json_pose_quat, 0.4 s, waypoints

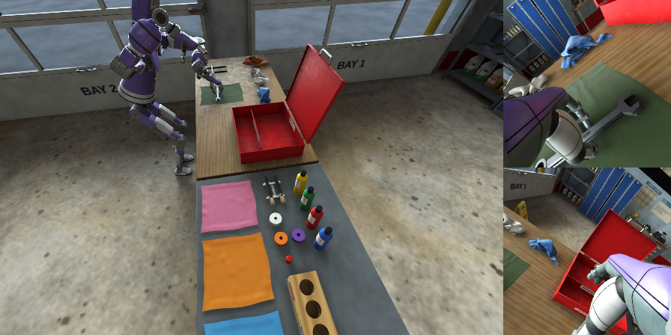R 409 -413 1265, 0 0 -100, 100 0 0, 96, tips 15 -12 123, 21 106 124, 4 106 125, -13 107 122. L 474 -70 878, -1 0 -100, -100 6 1, 22, tips 15 -29 124, 21 -67 125, 4 -66 125, -12 -66 122. Base. Camera 578 -1569 1734, 6 64 -76, 99 -12 -2
{"right": {"position": [0.409, -0.413, 1.265], "rotation": [0.000, 0.707, 0.707, 0.000], "gripper": 0.096, "thumb": [0.015, -0.012, 0.123], "index": [0.021, 0.106, 0.124], "middle": [0.004, 0.106, 0.125], "ring": [-0.013, 0.107, 0.122]}, "left": {"position": [0.474, -0.070, 0.878], "rotation": [0.002, 0.687, -0.727, -0.002], "gripper": 0.022, "thumb": [0.015, -0.029, 0.124], "index": [0.021, -0.067, 0.125], "middle": [0.004, -0.066, 0.125], "ring": [-0.012, -0.066, 0.122]}, "base": [0.000, 0.000, 0.000]}

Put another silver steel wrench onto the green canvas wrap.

{"left": {"position": [0.474, -0.069, 0.887], "gripper": 0.028, "thumb": [0.015, -0.026, 0.124], "index": [0.021, -0.068, 0.126], "middle": [0.004, -0.069, 0.125], "ring": [-0.012, -0.069, 0.122]}}
